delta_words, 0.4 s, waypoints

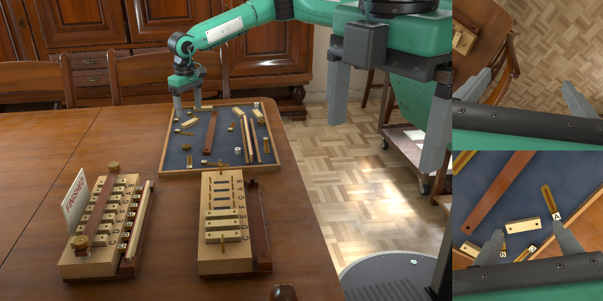R -150 502 1215, 0 100 -1, -65 -1 -76, 76. L 144 187 363, 0 100 0, 48 0 -87, 110. Base. Camera 576, -3 48 88, 100 6 0

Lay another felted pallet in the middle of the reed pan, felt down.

R left 4 down 8 away 14 ccw 2 L down 1 near 1 B500500500
